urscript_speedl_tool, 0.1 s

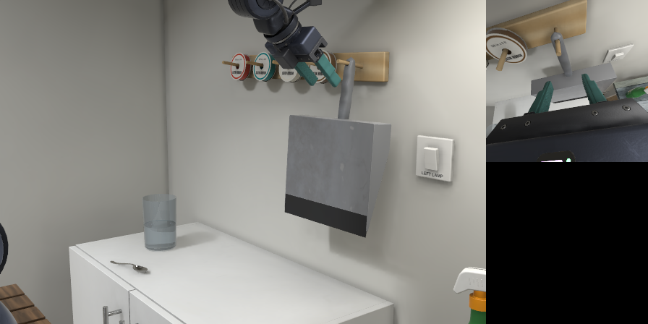R 157 33 1169, 60 68 43, 57 1 -82, 56. Camera 501, 0 17 99, 100 1 0

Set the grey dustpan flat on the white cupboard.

speedl(in_tool([0.005, 0.007, 0.003, -0.04, -0.01, 0.00]), a=5)
rq_move(125)
